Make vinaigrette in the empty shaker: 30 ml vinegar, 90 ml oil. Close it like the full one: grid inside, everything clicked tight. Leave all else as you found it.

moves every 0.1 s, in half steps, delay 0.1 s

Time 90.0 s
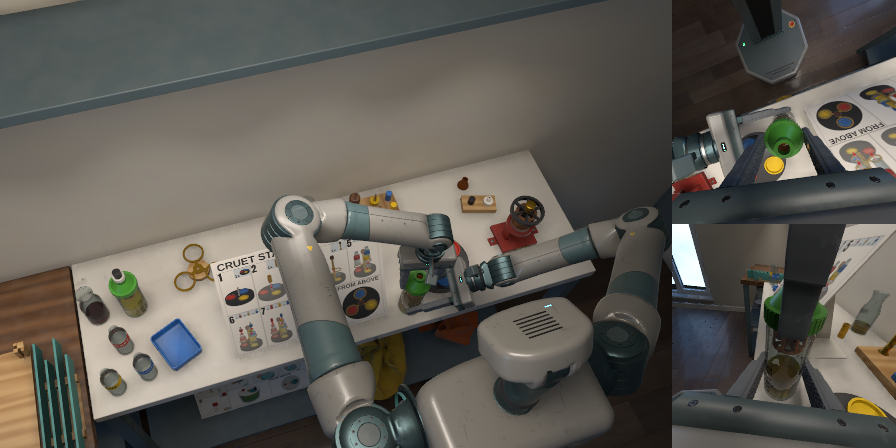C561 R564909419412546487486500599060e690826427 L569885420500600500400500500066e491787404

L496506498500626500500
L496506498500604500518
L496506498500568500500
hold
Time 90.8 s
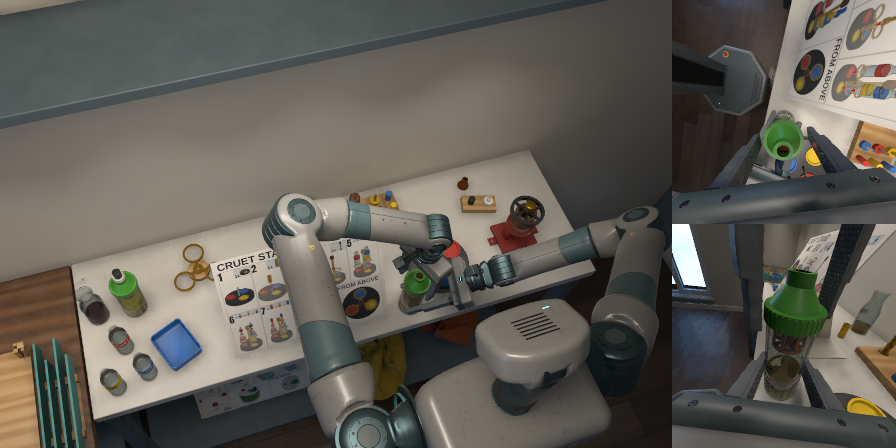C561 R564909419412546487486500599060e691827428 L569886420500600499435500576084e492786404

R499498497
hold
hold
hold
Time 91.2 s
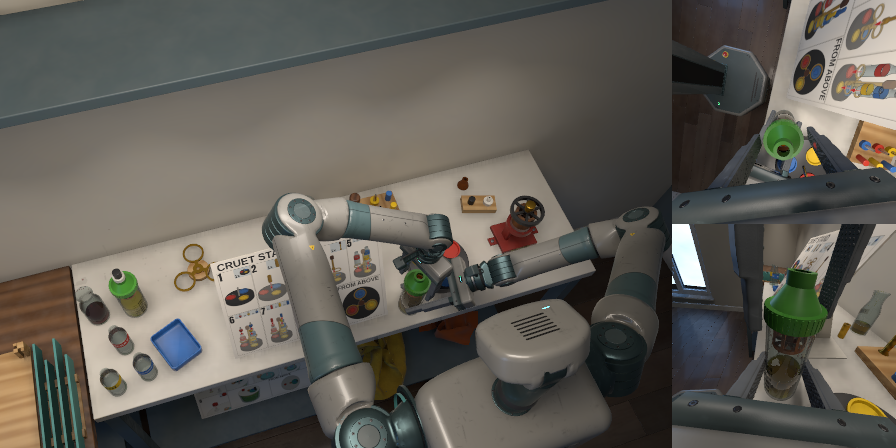C561 R564909419412546487486500599060e691827428 L569886420500600499435500576084e492786404

hold
L500498496500476500500
L500498496500450500500
L499498497502414501500
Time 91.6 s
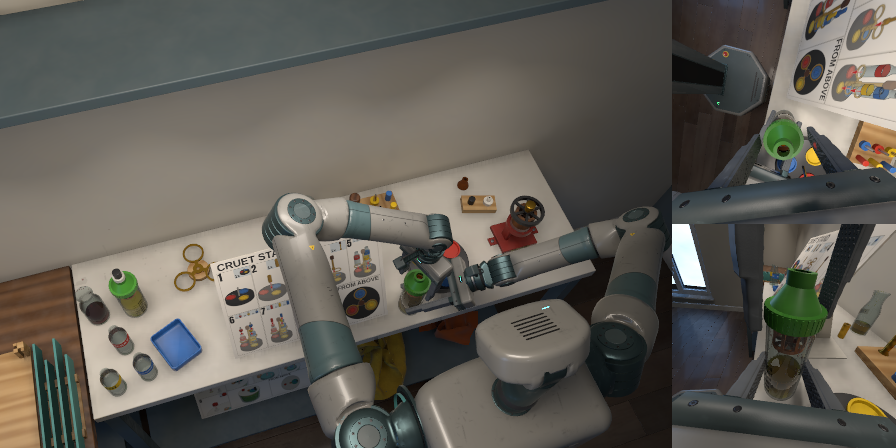C561 R564909419412546487486500599060e691827428 L569886420500600499433500575084e492786404

L497498496502388501500
L497498496502370501500e498508499
L497498496501362498500
L499498497501360498500
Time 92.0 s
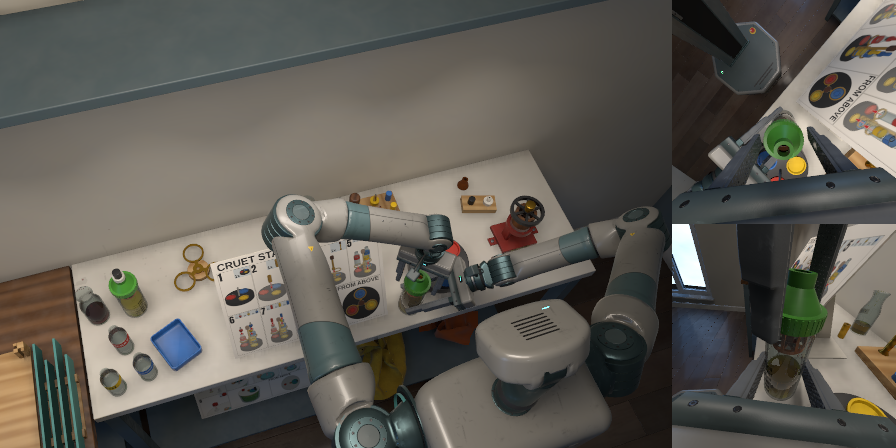C561 R564909419412546487486500599060e691827428 L569886420500600500405500530084e492787404

L499498497500358500500e494508499
L499498497500358500500
L499498497500358500500
L499500497500358500500e496508498
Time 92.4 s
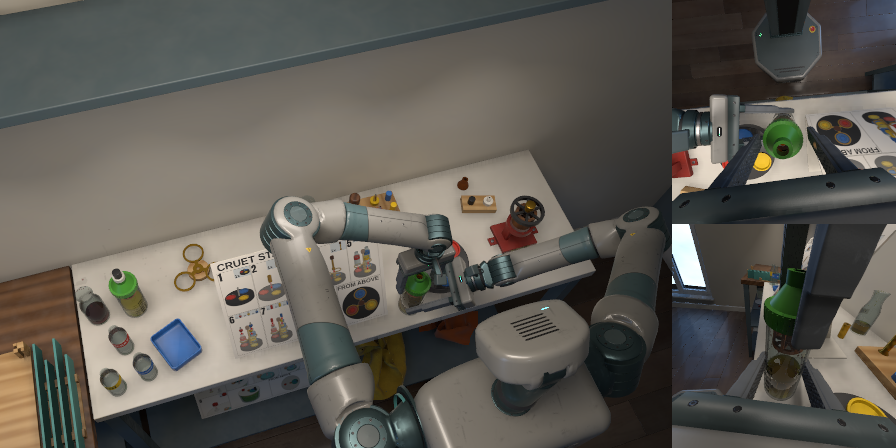C561 R564909419412545487486500599060e691827428 L569885420500600500416500446084e491789404

L499498497500358500500
L499498497500358500500
L499496497500358500500
L499498497500358500500
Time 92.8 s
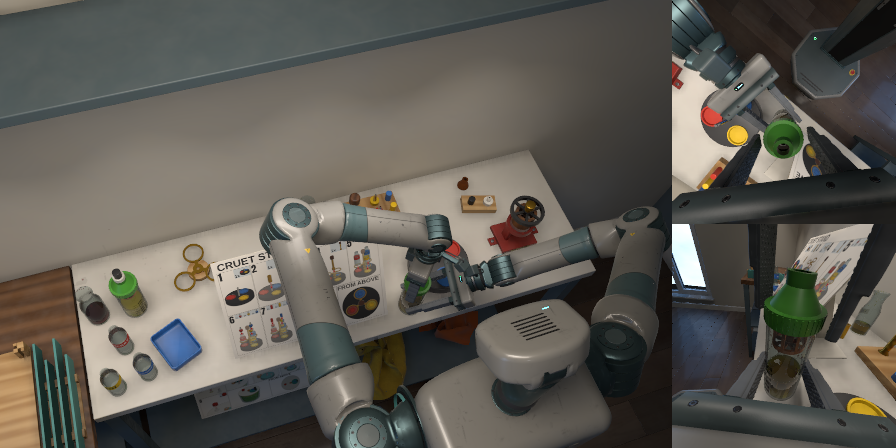C561 R564909419412546487486500599060e691827428 L569886420500600500469500405084e490790403

L499498497500358500500e498512499
L499498497500356500500
L497498496500356500500
L498498495500358500500
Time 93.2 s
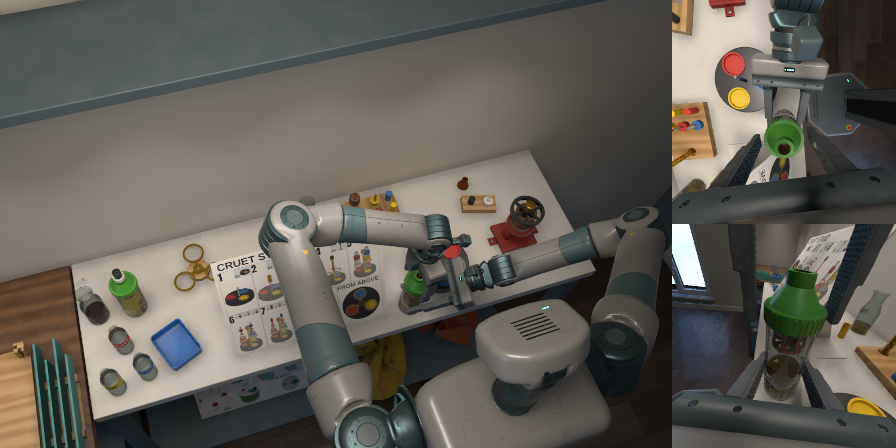C561 R564909419412546487486500599060e691827428 L569885420500600500554500416084e490792403

L497498496500358500500e496516498
L499498497500358500500
L499498497500358500500
L499498497500358500500e496514498
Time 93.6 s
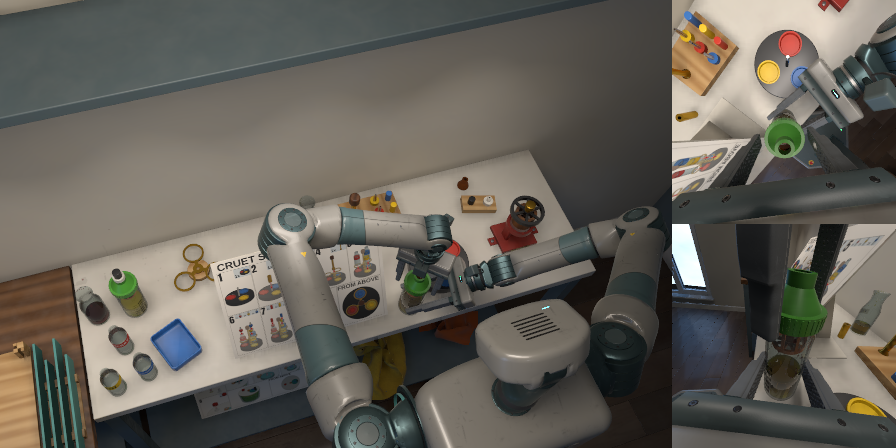C561 R564909419412546487486500599060e691827428 L569885420500600500598500478084e489795403

L499498497500358500500
L499498497500358500500
L499498497500360500500e495516497
L499498497500376500500
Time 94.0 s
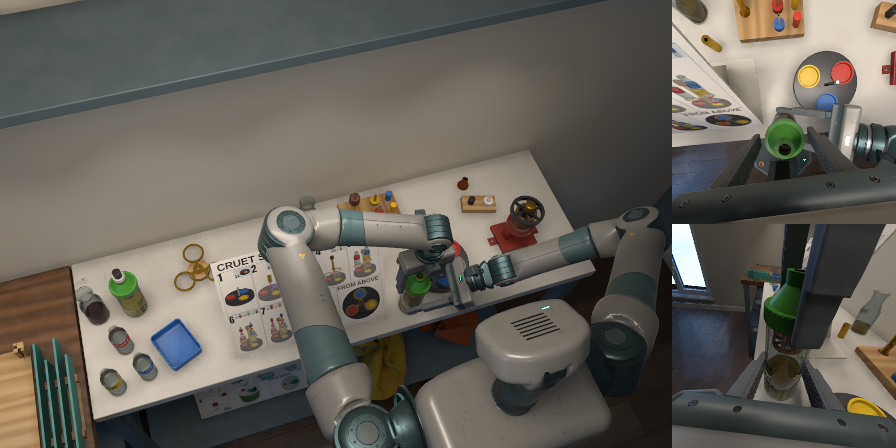C561 R564909419412546487486500599060e691827428 L569885420500600500585500553084e489797403

L499498497500400500500
L499498497500434500500
hold
hold
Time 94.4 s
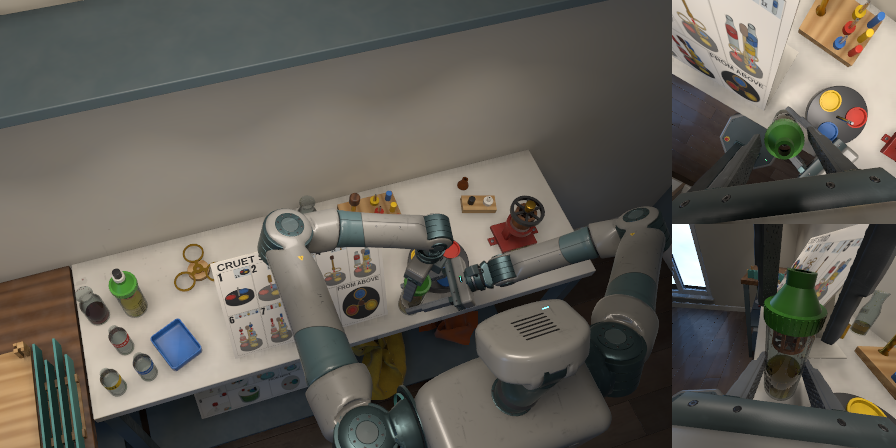C561 R564909419412546487486500599060e691827428 L569885420500600499547501588084e488799402

L499498497500496500460
L499498497500498500460
L499498497500500500460
L497498496500500500490
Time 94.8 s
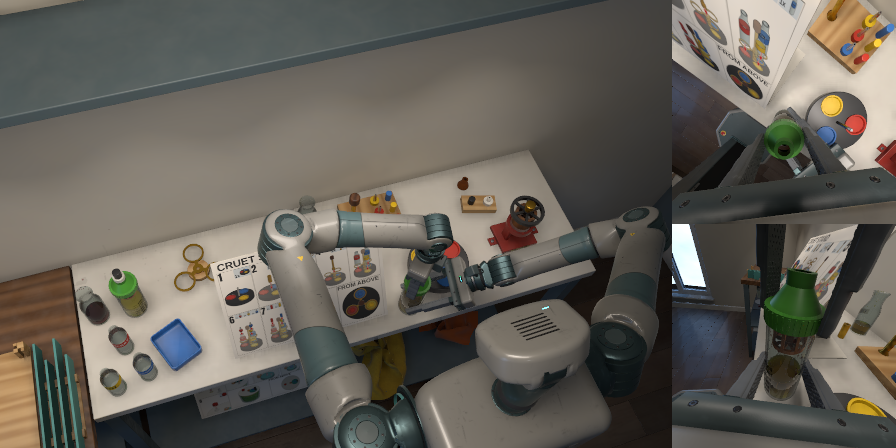C561 R564909419412545487486500599060e691827428 L569885420500600499544501590066e488799402

L497498496501504498490
L497498496501522498490
L499498497500548500500
L499498497500582500500e507486504
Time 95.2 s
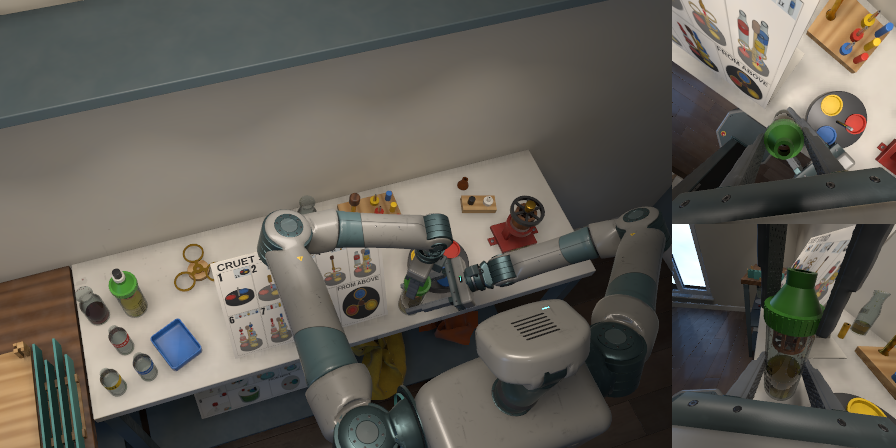C561 R564909419412546487486500599060e691827428 L569885420500600500546500589066e488799402

L499500497500608500500
L500500496500624500500
L498500495500632500500
L498500495500634500500e505486503
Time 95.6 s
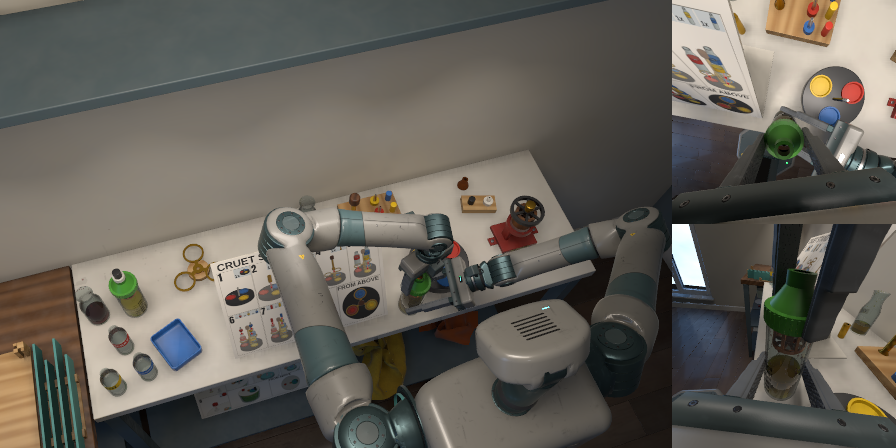C561 R564909419412546487486500599060e691827427 L569885420500600500588500547066e489796403

L497500496500636500500
L497500496500636500500
L498500495500636500500e505482503
L498500495500636500500
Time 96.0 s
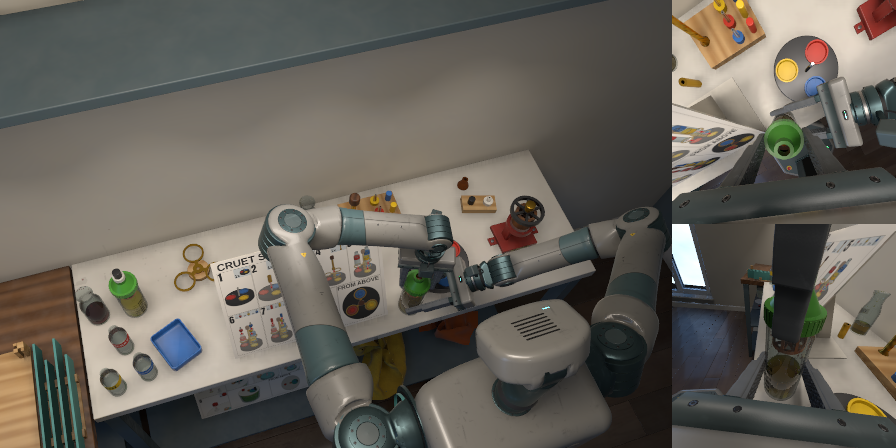C561 R564909419412546487486500599060e691827428 L569885420500600500599500484066e489795403

L498500495500636500500
L497500496499636502500
L497500496499636502500
L497500496499636502500e504490502
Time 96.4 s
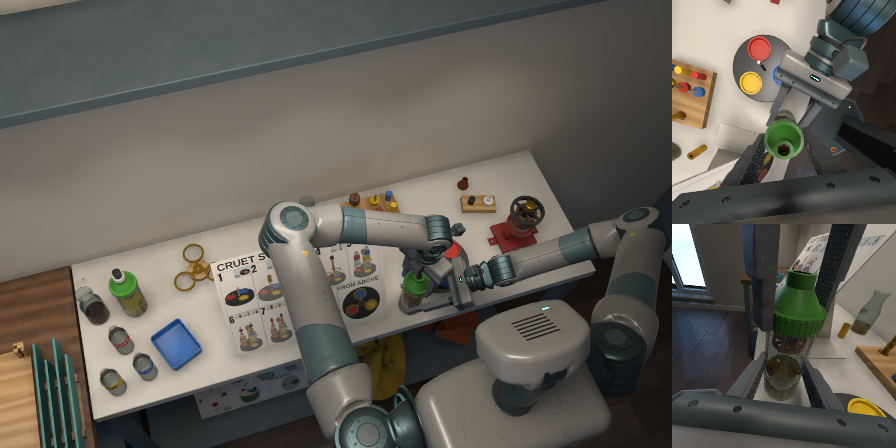C561 R564909419412546487486500599060e691827428 L569886420500600501554500416066e490792403

L497500496499636502500
L497500496499636502500
L497500496499636502500e505490503
L497500496499636502500
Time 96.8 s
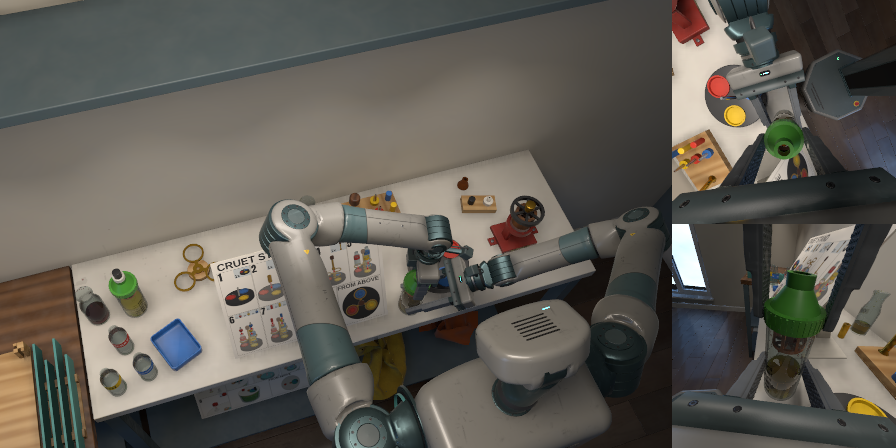C561 R564909419412545487486501599060e691827428 L569886420501600500492500400066e490791403

L496500496499636502500
L496500496499636502500e510490503
L496500498499638502500
L496500498499638502500
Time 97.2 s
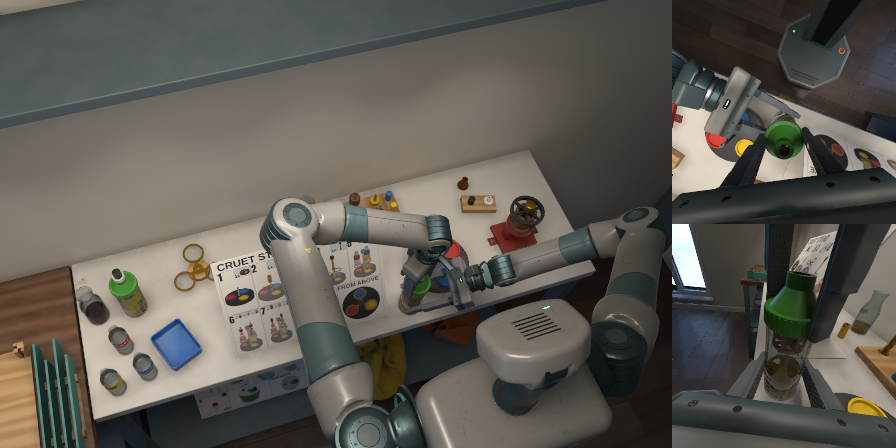C561 R564909419412545487486501599060e691827428 L569886420501600500420501440066e491789404

L496500498499634502500e510488503
L496500498501618503500
L496500498501596503500
L496498498501562503500
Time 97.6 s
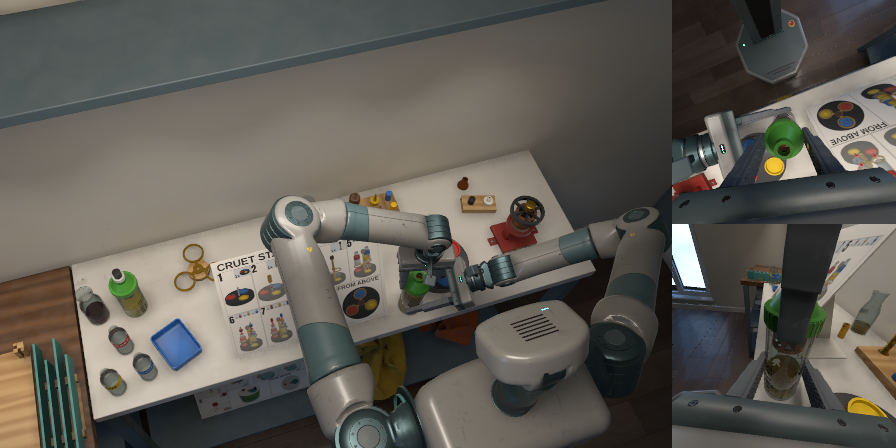C561 R564909419412545487486501599060e692828428 L569886420501600500400501505066e491787404

hold
L497498496
hold
L498498495499508502500
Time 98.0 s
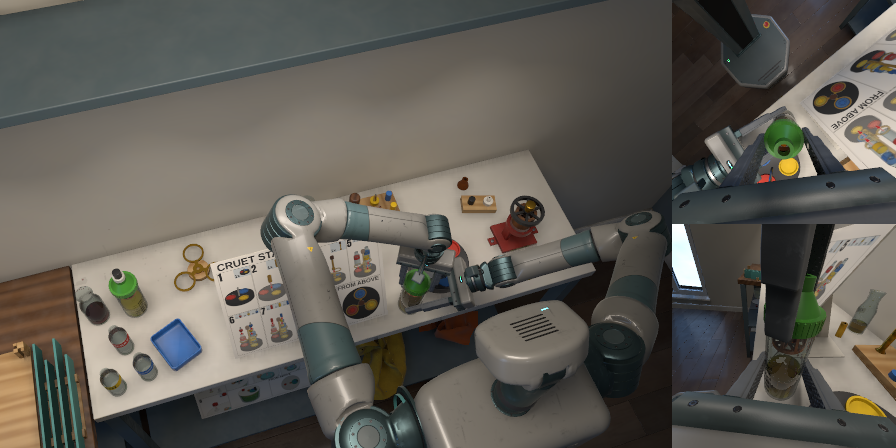C561 R564909420412545490488500599060e693829426 L569886420501600500403501523066e491787404

hold
hold
hold
hold
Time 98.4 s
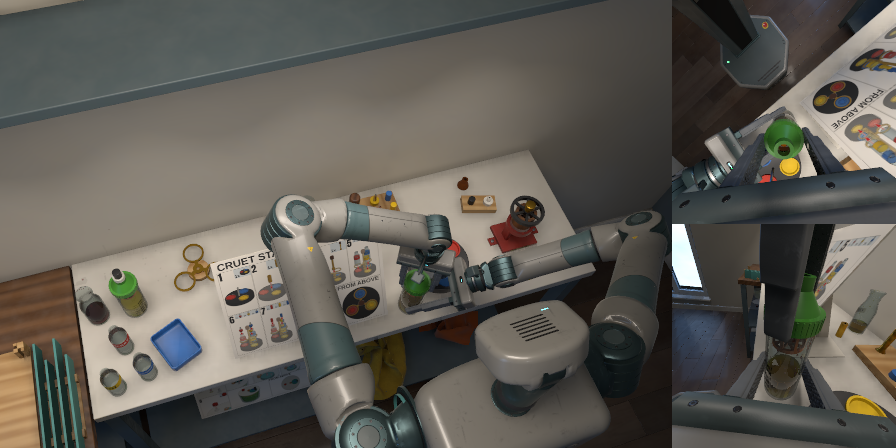C561 R564909420412545489488500599060e693829426 L569886420501600500403501524066e491787404

hold
hold
hold
hold
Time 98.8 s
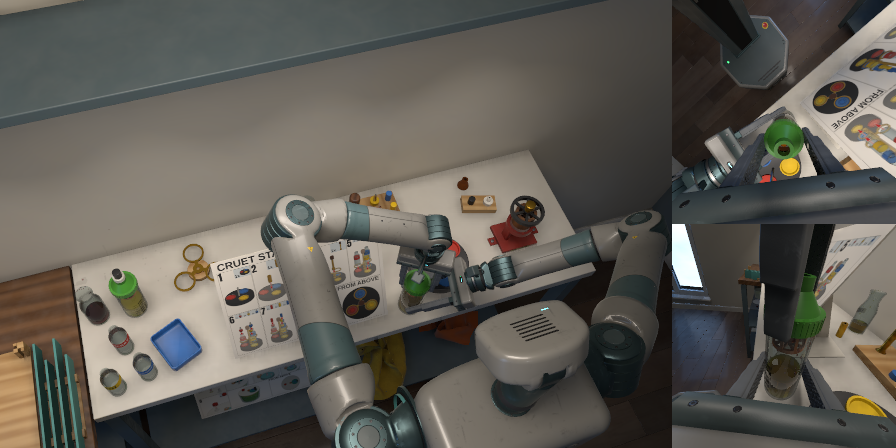C561 R564909420412545489488500599060e693829426 L569886420501600500403501524066e491787404

R498498495502496501531 L497498496499504502524
hold
hold
hold
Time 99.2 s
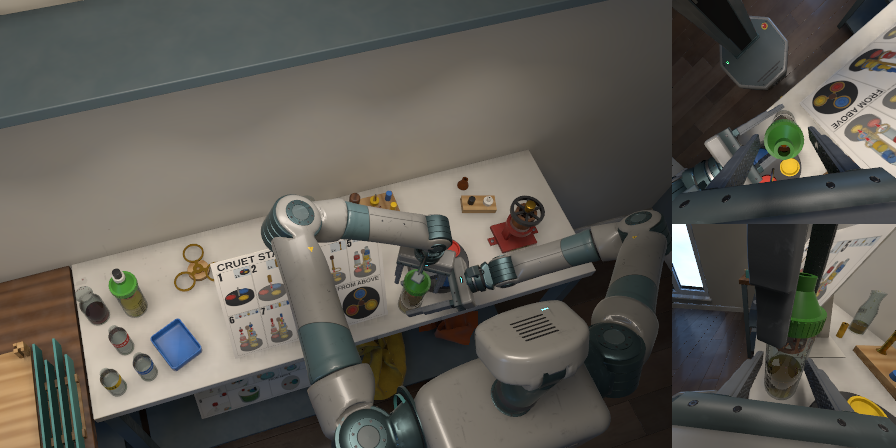C561 R564909419411545489487500599090e693829427 L569886420500600500403500525090e492787404

R500498496 L499496497502502501500
R514490498 L499480497
R535480502 L499458497
R557468506 L495436493
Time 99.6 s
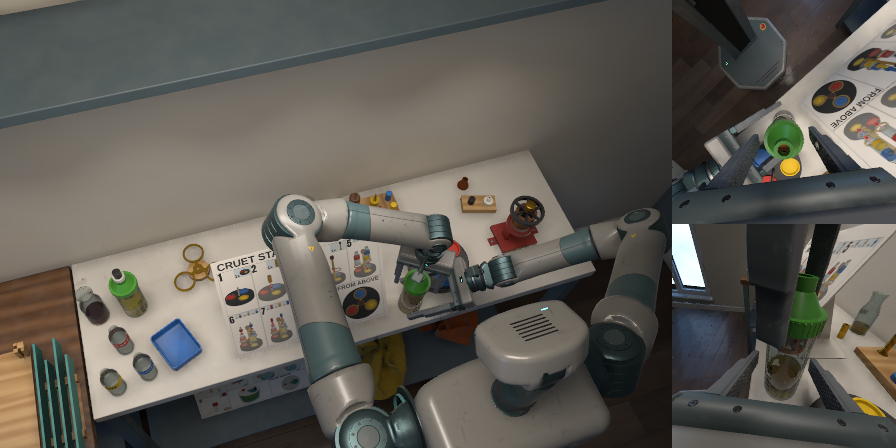C561 R565909419412545488486500599091e692828427 L569885420500600500403500526090e492786404

R571458510 L490424488
R572454513499506497500 L478428478498500499500
R569454518501512494500 L461438470496500500500
R571450528501526489500 L432452457490500502500e439468470
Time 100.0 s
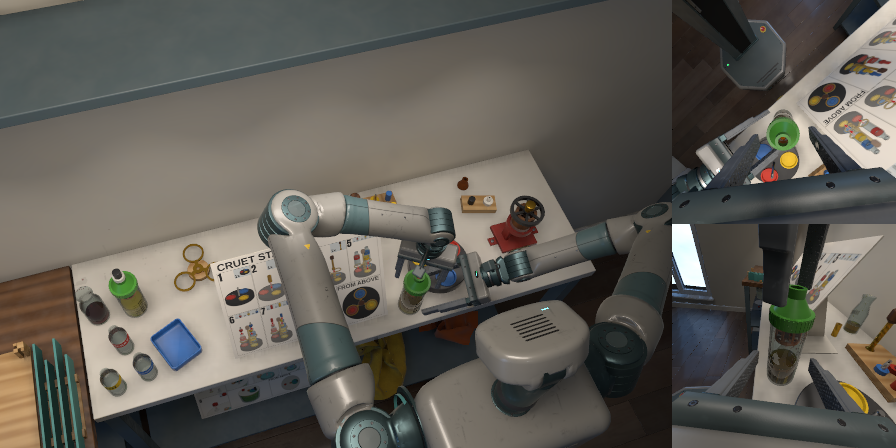C561 R576903422412546489488500599091e702816425 L567874418500600500403500526090e487778401

R576444540499540484500 L404464450485500504500e419476460
R580444546498548481500 L385478448482500505500e408486452
R580446551497554479500e594510395 L378488449479500505500e408494448
R576452558496556476500e571512410 L370494452481500506500e407498441
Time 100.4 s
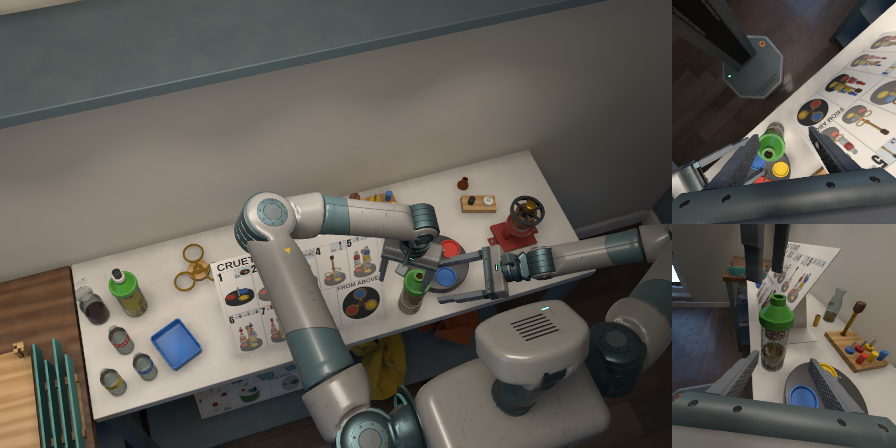C561 R586895427415552504505500600091e715815414 L555869412499600494403500526090e478775396

R571454568496560476500e547508436 L365498453481500506500e404500437
R564460574494564477500 L358498452482500505500e403504430
R556464577491566478500 L356496453482500505500e406504424
R547472577490566479500 L356494453484500505500e410502420
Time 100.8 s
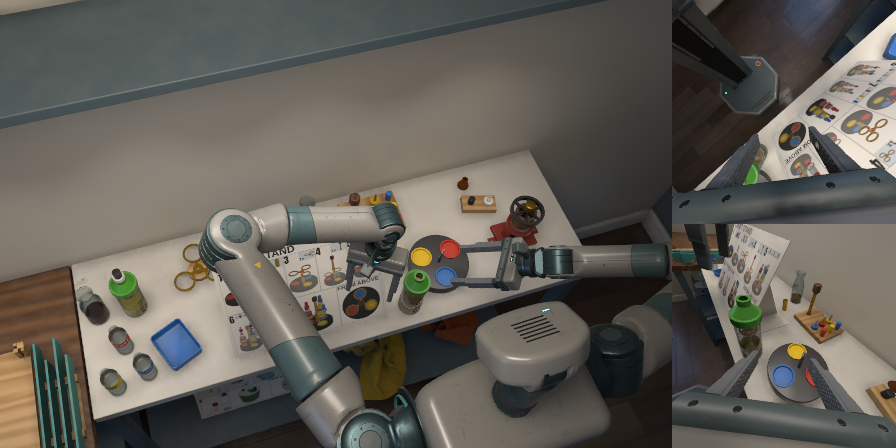C561 R599888439430564530540501592091e725816401 L531868404496598483403500526090e458775383

R541478576488566479500 L357490452484500505500e415498416
R534486575486566480500 L371488454484500505500e427496422
R529490577483566480500 L392488462485500504500e446500438
R525496577481566484500 L425492472487500503500e465500458
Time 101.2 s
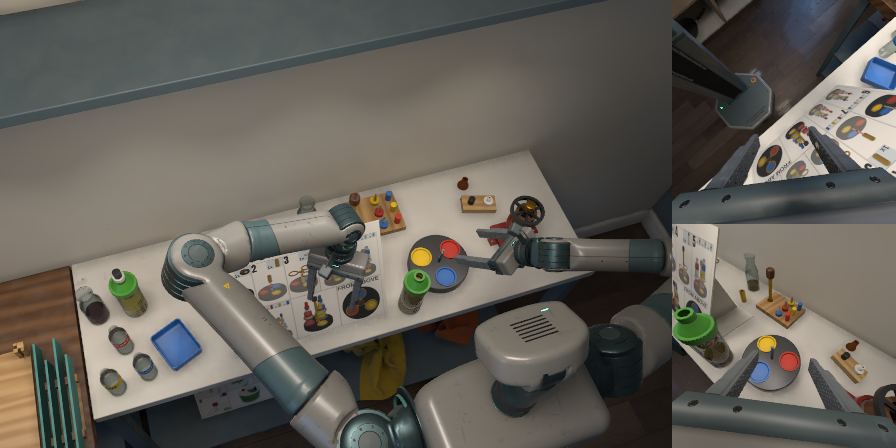C561 R605885450449573546567500574091e722818405 L512867398494597475403500526090e447774373

R520500577478566485500 L455494482
R517506575478566487500 L480498490496500503500
R513508573477566489500e411520572
R512510571476564490500e412508570
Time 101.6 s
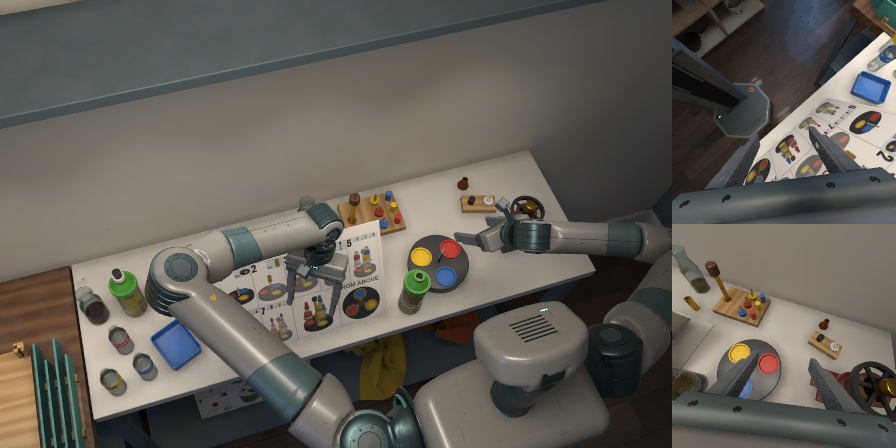C561 R609885464476583551591501542091e707823418 L502866395493595470403501526090e443774367

R509510567477564493500
R510512565476564495500
R509514563475564497500
R509516563476564499500
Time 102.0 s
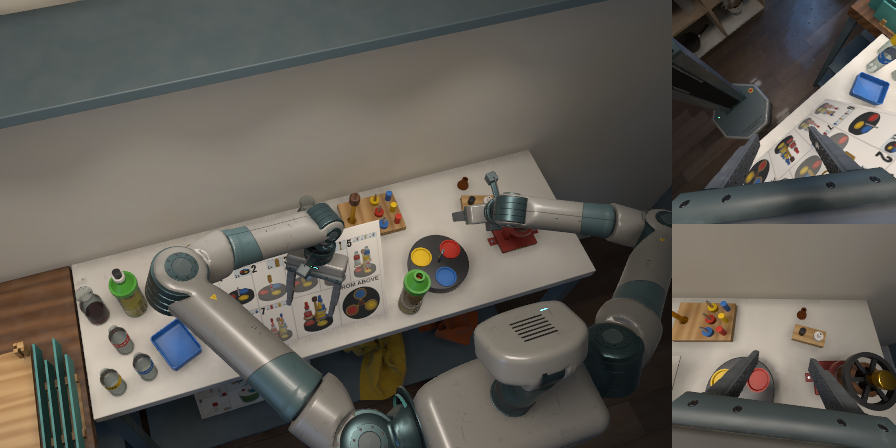C561 R611888475496590543600501507091e694825427 L502866395492595470403500526090e443774367

R508516560475564501500
R510518556476566504500
R513518555477566506500
R515520552478564509500
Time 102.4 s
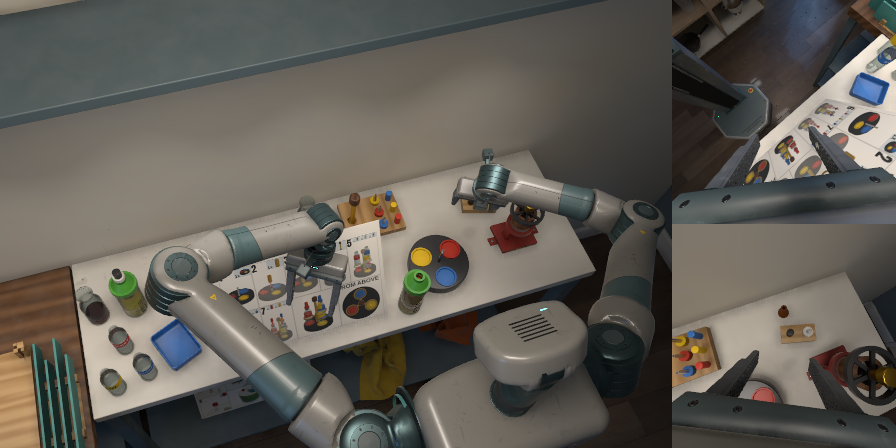C561 R612891485509595529596500471091e683826432 L502866395492595470403500526090e443774367

R518522549479564512500
R518524545480564514500
R519524543481564515500
R519528538482564518500
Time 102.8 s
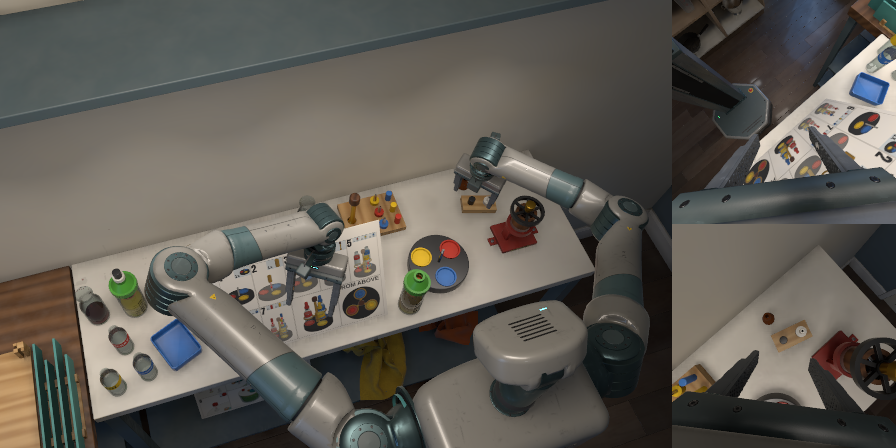C561 R615895494510599513580500439091e677828435 L502866395492595470403500526090e443774367

R519530534484564519460
R516532526488556516460
R512532517491542513463
R506524510496528509500
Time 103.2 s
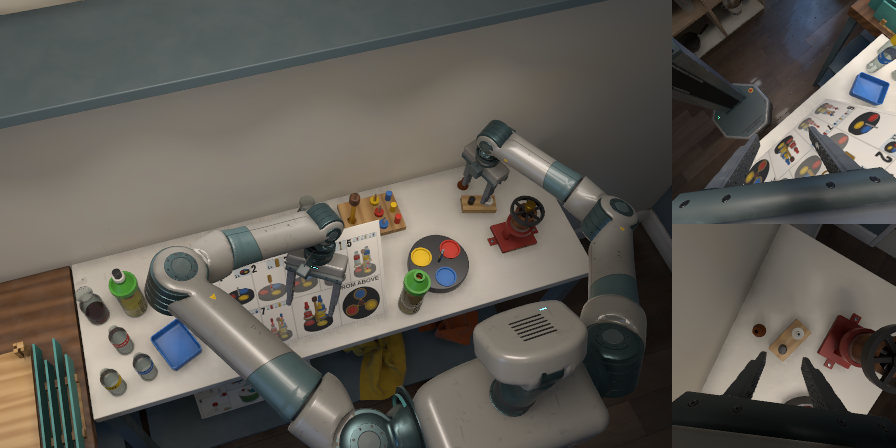C561 R618900499503600502555500417042e673830435 L502866395492595470403500526090e443774367

hold
hold
R501500498
hold
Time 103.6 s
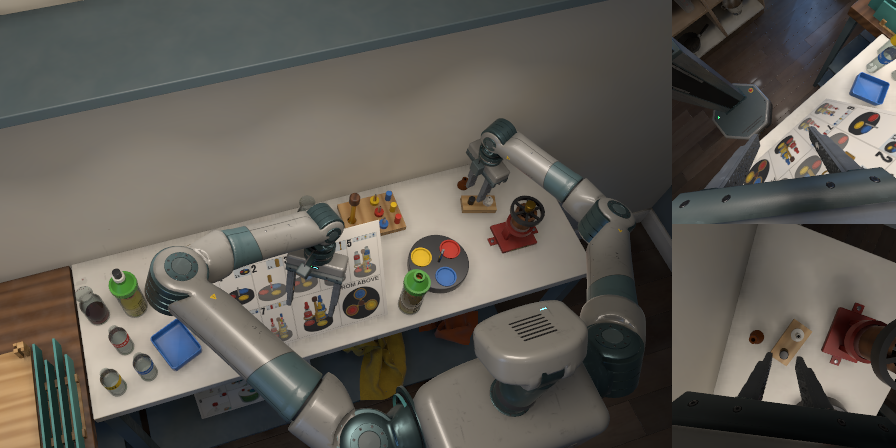C561 R618903500500600500548500412042e673831435 L502866395492595470403500526090e443774367

hold
hold
hold
L501498498
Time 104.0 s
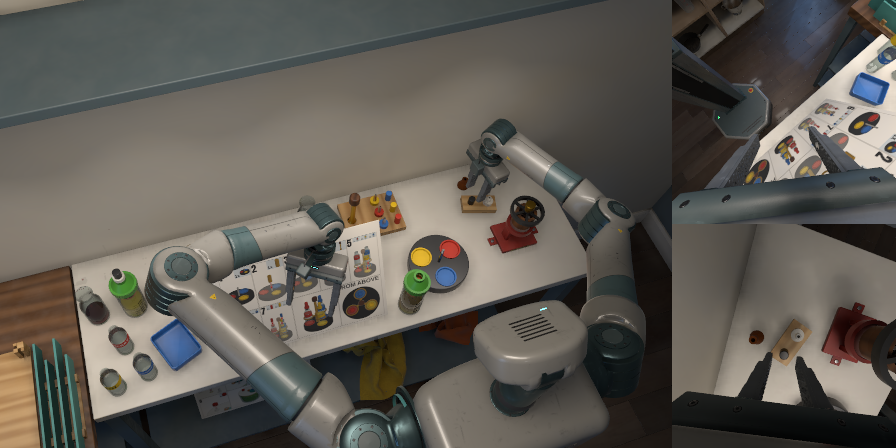C561 R618903500500600500547500412042e673831435 L502866395492595470403500526090e443774367

L503498499
hold
hold
hold
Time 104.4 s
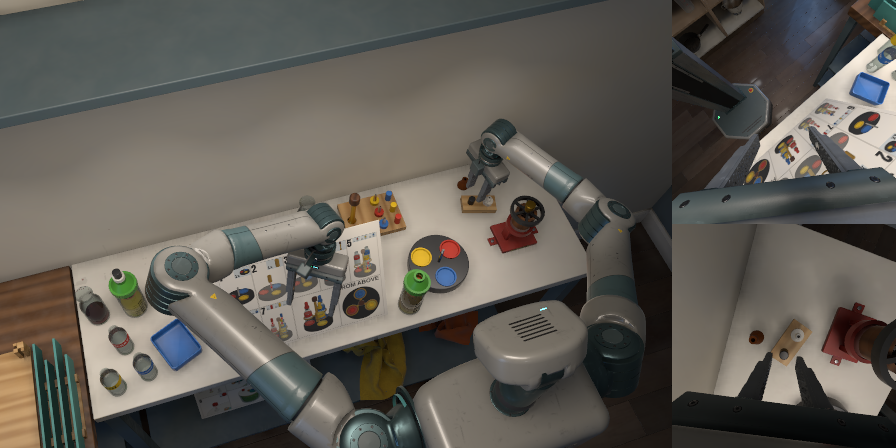C561 R618903500500600500547500412042e673831435 L502866395492595470403500526090e443774367

R499502497
R498520499
R498540499
R498552499
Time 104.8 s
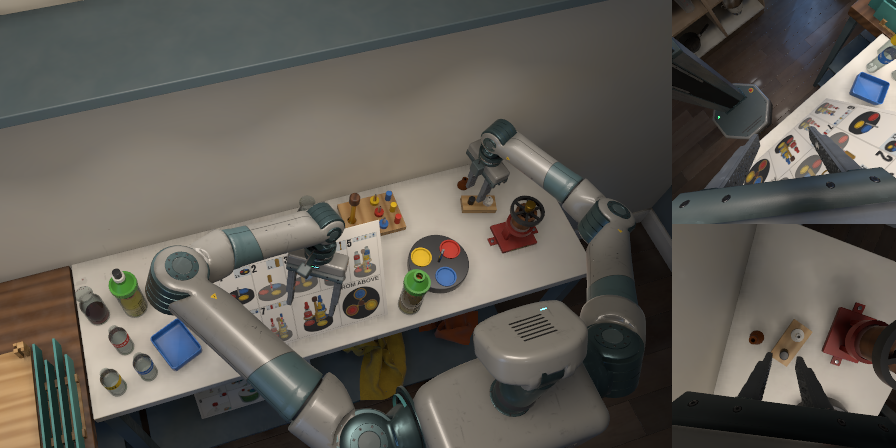C561 R618904501500600500547500412042e673831435 L502866395492595470403500526090e443774367

R498554499
R498546499
R499536497
R499522497
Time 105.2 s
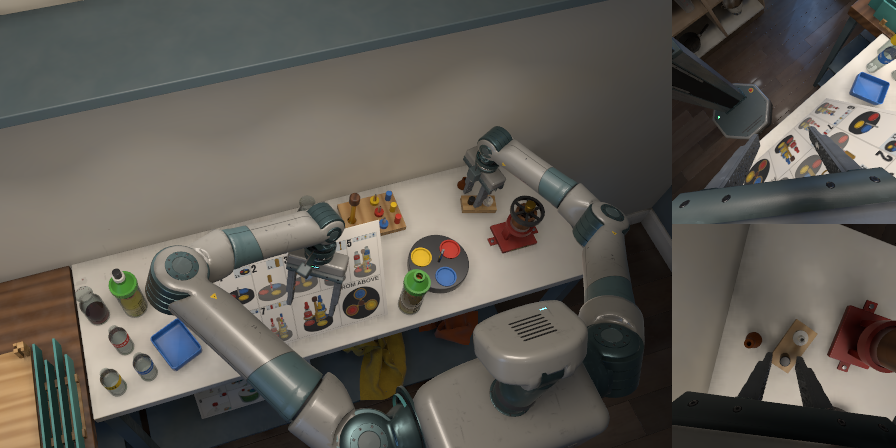C561 R618912501500600500547500412042e671835434 L502866395492595470403500526090e443774367

R499512497
hold
hold
hold
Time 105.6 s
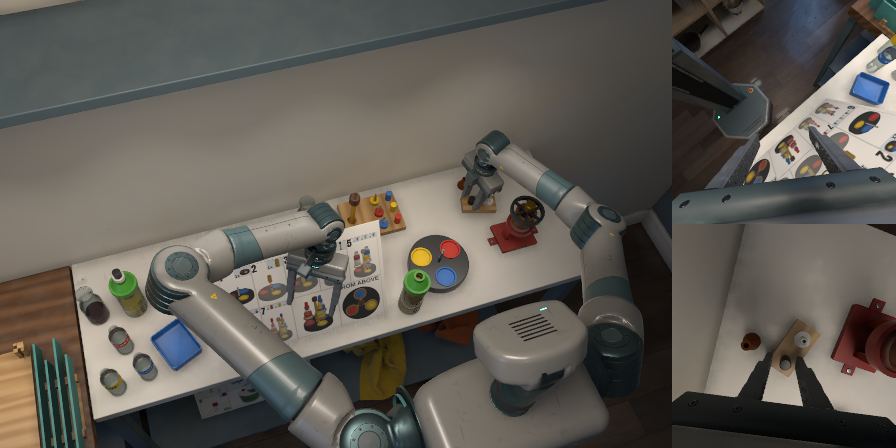C561 R618915501500600500547500412042e670836434 L502866395492595470403500526090e443774367

R501498498500500500460
R501498498500500500460
R501498498500500500467
hold
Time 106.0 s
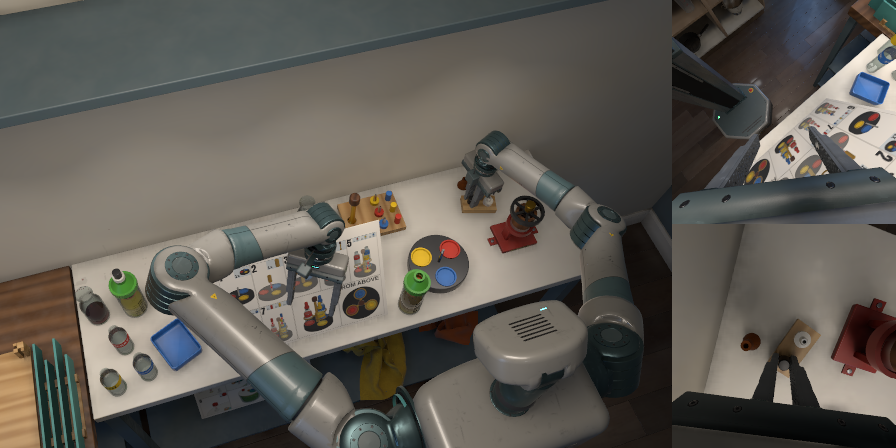C561 R618915501500600500547500412019e670836434 L502866395492595470403500526090e443774367

R501488498
R502474496
R508454497
R519434498
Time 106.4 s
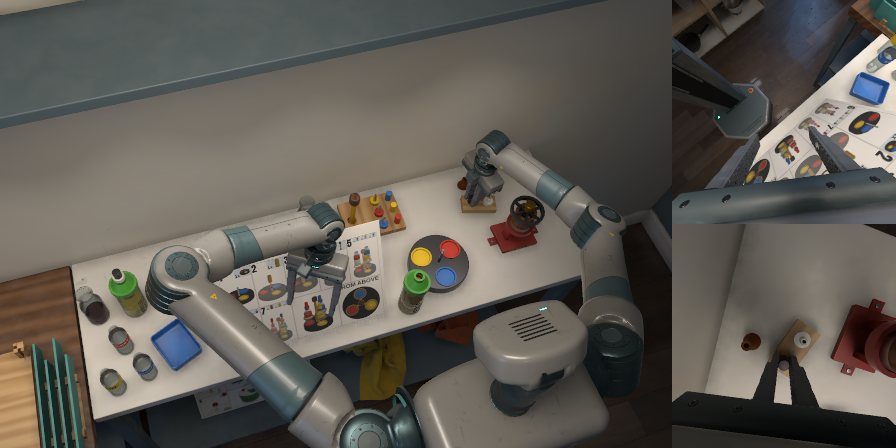C561 R618914501500600500547500412019e671835434 L502866395492595470403500526090e443774367

R535424497
R553422497
R562440497
R558468500
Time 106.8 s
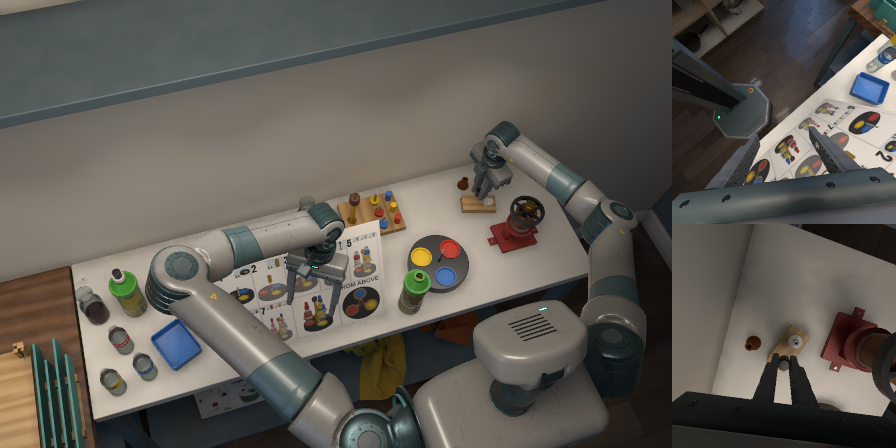C561 R623904501500600500547500412019e676831434 L502866395492595470403500526090e443774367

R546496502
R530514502
R517522502
R511524501
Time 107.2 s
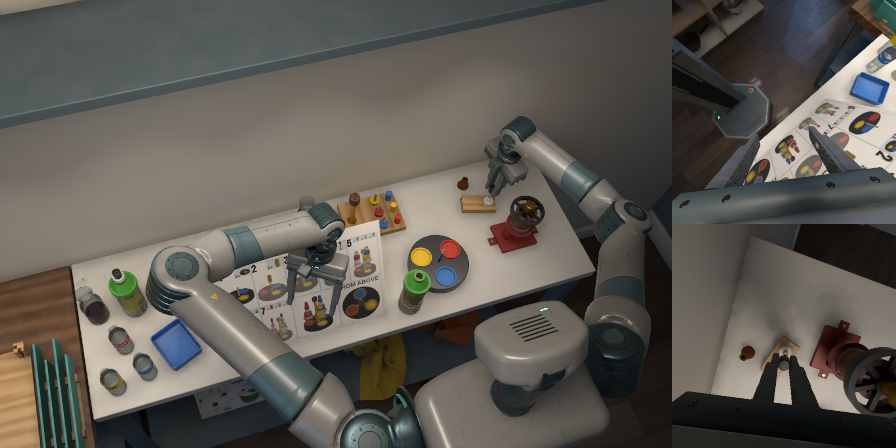C561 R631902502500600500547500412019e681829432 L502866395492595470403500526090e443774367

R508520502
hold
hold
hold
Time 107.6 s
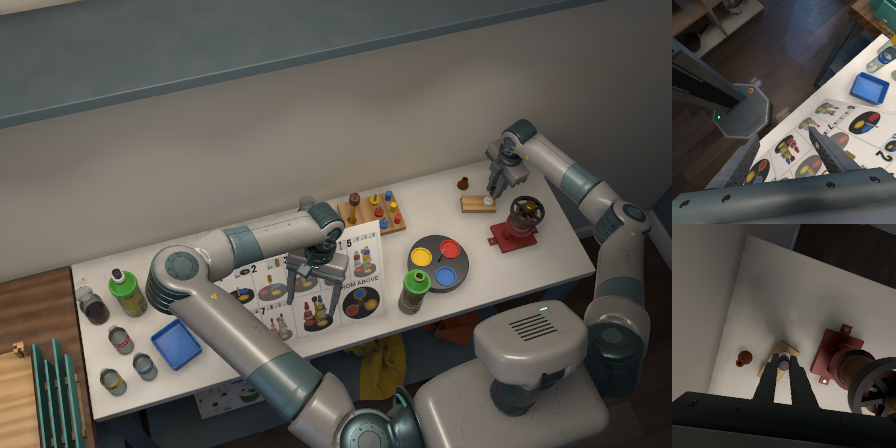C561 R632905502500600500547500412019e681830432 L502866395492595470403500526090e443774367

hold
hold
R495504493
R490508488
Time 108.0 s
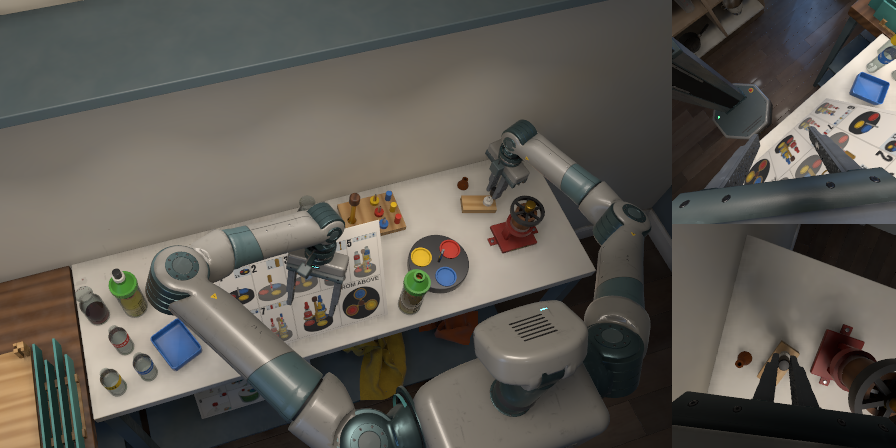C561 R632905502500600500547500412019e681830432 L502866395492595470403500526090e443774367

R488516488e487516498
R492520489e486520497
R495524493
R497526496
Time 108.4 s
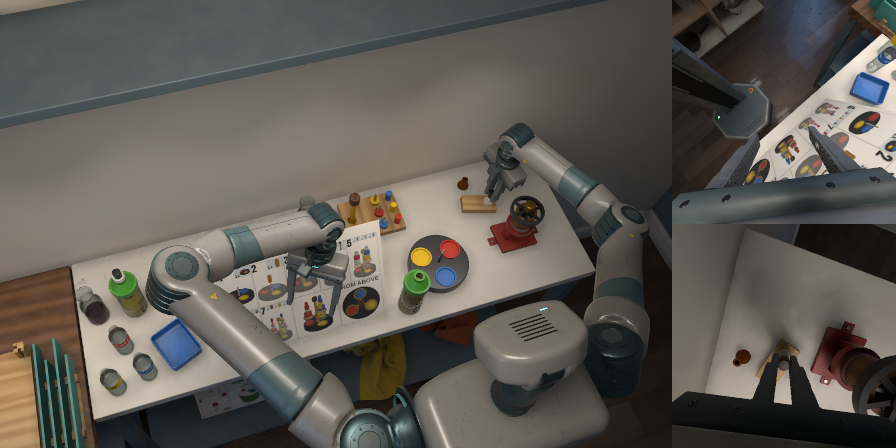C561 R631907501500600500547500412019e681832432 L502866395492595470403500526090e443774367

R499526497
R499524497
R501516498
R499508497
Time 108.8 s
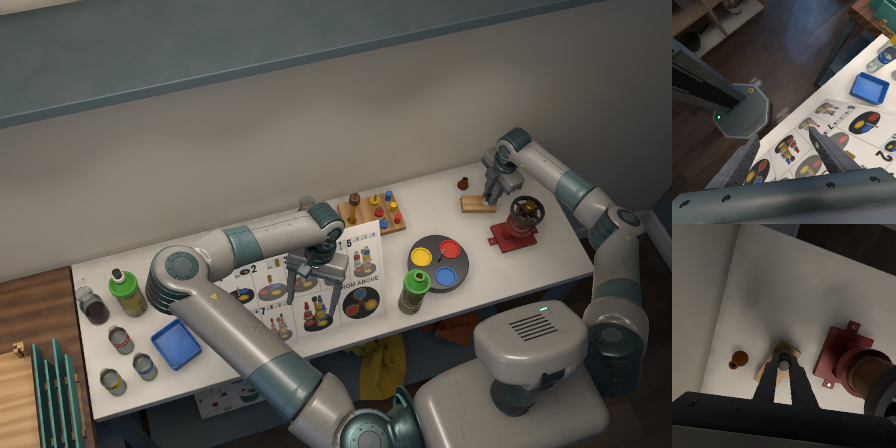C561 R631912501500600500547500412019e679834431 L502866395492595470403500526090e443774367

hold
hold
hold
R499512497
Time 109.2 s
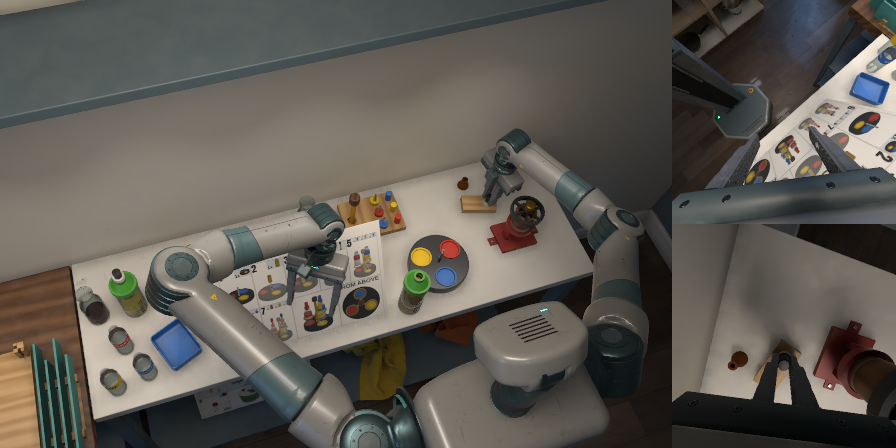C561 R630912501500600500547500412019e679834431 L502866395492595470403500526090e443774367

R501520498
R502528496
R502534496
R502536496
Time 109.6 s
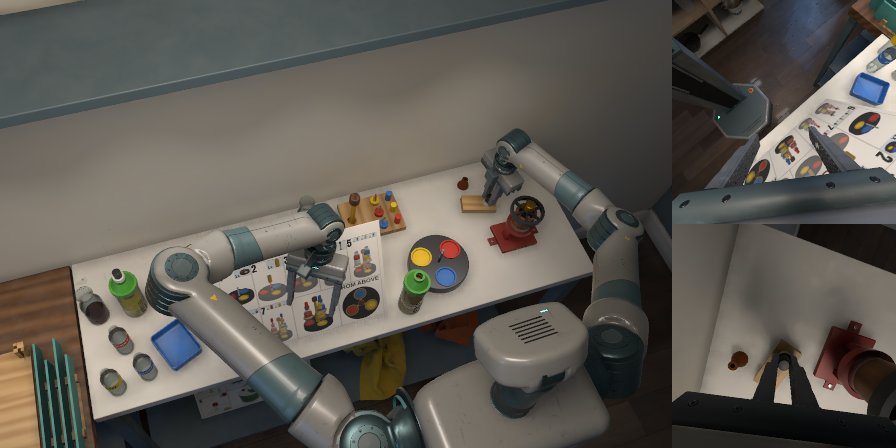C561 R630912501500600500547500412019e679834431 L502866394492595470403500526090e443774367

R499532497
R500518496
R500498496
R500482496
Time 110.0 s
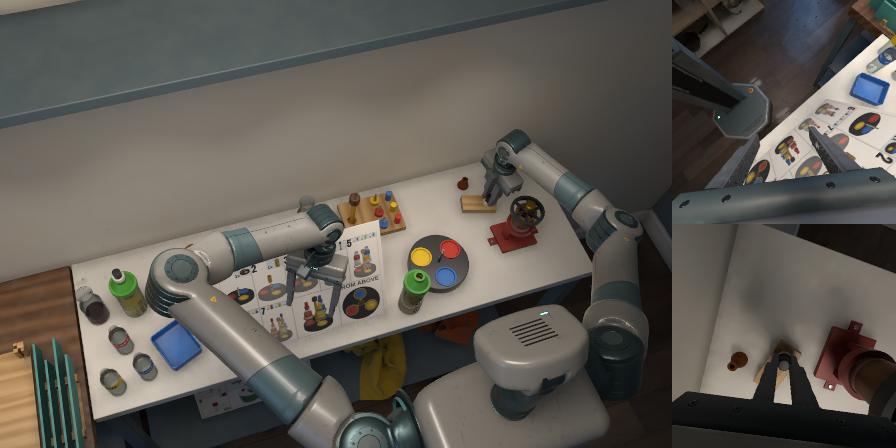C561 R631913501500600500547500412019e678834431 L502866394492595470403500526090e443774368

R500468496
R500464496
hold
hold
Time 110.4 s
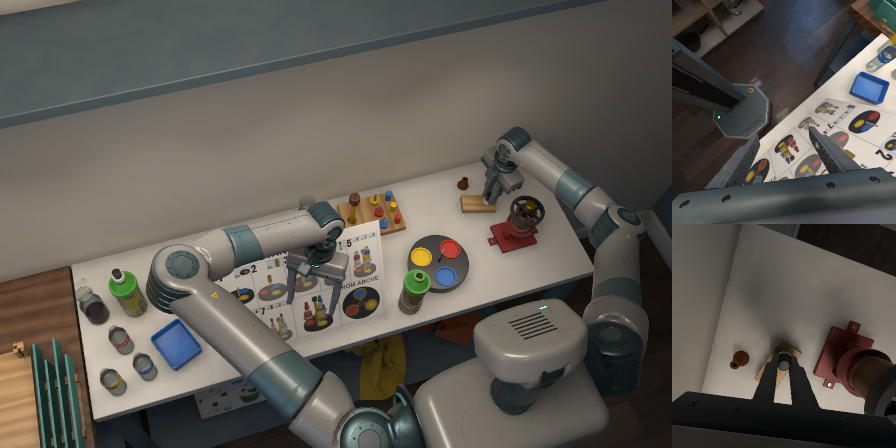C561 R630910501500600500547500412019e680833431 L502866395492595470403500526090e443774367

hold
hold
hold
R493488492500498500500
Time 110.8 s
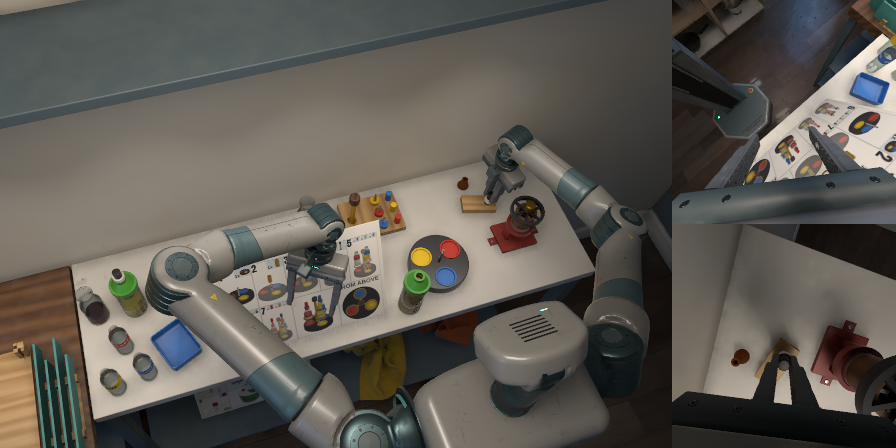C561 R631909501500600500547500412019e680832431 L502866395492595470403500526090e443774367

R485474481500496500500
R468456462500492500500
R450442442500490500500
R435432423500486500500
